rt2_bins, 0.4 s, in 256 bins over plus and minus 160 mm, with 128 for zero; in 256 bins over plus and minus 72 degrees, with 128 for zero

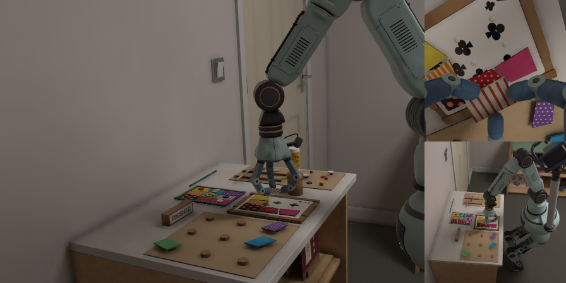R 341 115 860, -3 0 -100, -42 91 1, 34, tips 0 -26 132, 21 12 132, -21 13 132. Base. Camera 50 1199 1253, 38 -90 -22, -93 -37 -7

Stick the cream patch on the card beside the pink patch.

0 96 109 98 128 129 131 200 128 128 128 128 128 128 128 128 128 128 128 128
